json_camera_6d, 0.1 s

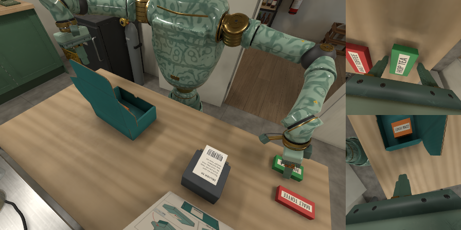R -369 -228 661, 8 72 69, -59 60 -55, 0. L 413 181 562, 26 77 59, 52 -62 58, 77. Base. Camera 550, 2 -67 -74
{"right": {"position": [-0.369, -0.228, 0.661], "rotation": [0.804, 0.363, -0.471, -0.589, 0.596, -0.546], "gripper": 0.000}, "left": {"position": [0.413, 0.181, 0.562], "rotation": [-0.812, -0.156, 0.562, 0.523, -0.624, 0.581], "gripper": 0.077}, "base": [0.000, 0.000, 0.000]}

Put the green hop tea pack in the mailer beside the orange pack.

{"right": {"position": [-0.369, -0.228, 0.662], "rotation": [0.804, 0.364, -0.471, -0.589, 0.596, -0.546], "gripper": 0.000}, "left": {"position": [0.414, 0.183, 0.564], "rotation": [-0.812, -0.155, 0.563, 0.523, -0.622, 0.582], "gripper": 0.077}, "base": [0.000, 0.000, 0.000]}
